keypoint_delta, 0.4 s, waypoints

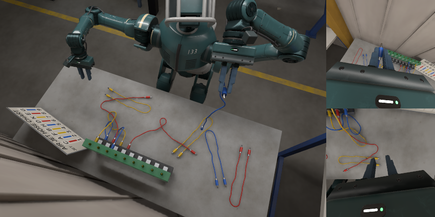R -434 901 586, -7 94 -33, -98 0 21, 28. L 162 519 290, -16 58 -80, -98 1 20, 13. Base. Camera 1935, -3 91 40, 100 3 0

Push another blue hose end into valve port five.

L500500500512500498488500503 B500500500
